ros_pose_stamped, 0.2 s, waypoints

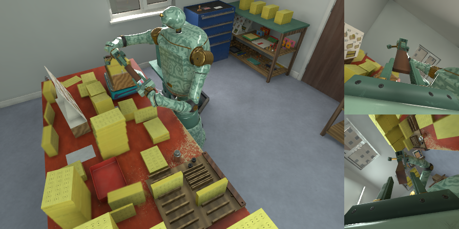R 434 -72 474, 0 97 -25, -40 -23 -89, 46. L 436 55 443, 2 -96 28, -91 10 39, 39. Base. Camera 927 1085 1156, -43 -59 -68, -79 62 -4
right_pose: {position: {x: 0.4336, y: -0.0718, z: 0.4736}, orientation: {x: -0.775, y: 0.160, z: 0.124, w: 0.599}}
right_gripper: {position: 0.0462}
left_pose: {position: {x: 0.4355, y: 0.0552, z: 0.4434}, orientation: {x: 0.506, y: -0.320, z: 0.443, w: 0.667}}
left_gripper: {position: 0.0392}
base: {forward: 0.0000, left: 0.0000, turn_left: 0.000}

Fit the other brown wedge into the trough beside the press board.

right_pose: {position: {x: 0.4327, y: -0.0613, z: 0.4701}, orientation: {x: -0.774, y: 0.161, z: 0.122, w: 0.600}}
left_pose: {position: {x: 0.4351, y: 0.0549, z: 0.4436}, orientation: {x: 0.506, y: -0.320, z: 0.443, w: 0.667}}
left_gripper: {position: 0.0293}
base: {forward: -0.0001, left: -0.0002, turn_left: 0.000}
